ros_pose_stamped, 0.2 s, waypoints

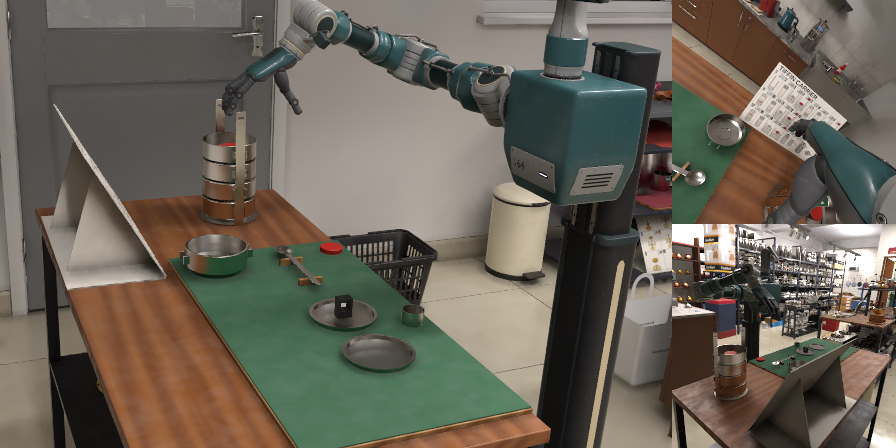R 477 -418 298, 2 -2 -100, 100 -7 2, 96, tips 15 -28 114, 21 121 115, 4 121 116, -12 122 112, -28 117 92. Base. Camera 1129 1318 737, -41 -85 -34, -91 41 5
pose: {position: {x: 0.4765, y: -0.4183, z: 0.2985}, orientation: {x: 0.731, y: 0.683, z: 0.002, w: 0.014}}
gripper: {position: 0.0960}
thumb: {thumb_x: 0.0150, thumb_y: -0.0278, thumb_z: 0.1142}
index: {index_x: 0.0205, index_y: 0.1211, index_z: 0.1150}
middle: {middle_x: 0.0038, middle_y: 0.1214, middle_z: 0.1160}
ring: {ring_x: -0.0125, ring_y: 0.1222, ring_z: 0.1119}
little: {little_x: -0.0284, little_y: 0.1171, little_z: 0.0923}
base: {forward: 0.0000, left: 0.0000, turn_left: 0.000}

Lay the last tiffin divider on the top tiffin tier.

pose: {position: {x: 0.4756, y: -0.3631, z: 0.2846}, orientation: {x: 0.752, y: 0.660, z: -0.001, w: 0.002}}
thumb: {thumb_x: 0.0149, thumb_y: -0.0270, thumb_z: 0.1142}
index: {index_x: 0.0206, index_y: 0.1211, index_z: 0.1152}
middle: {middle_x: 0.0037, middle_y: 0.1209, middle_z: 0.1159}
ring: {ring_x: -0.0126, ring_y: 0.1222, ring_z: 0.1121}
little: {little_x: -0.0285, little_y: 0.1181, little_z: 0.0918}
base: {forward: -0.0004, left: 0.0007, turn_left: 0.000}
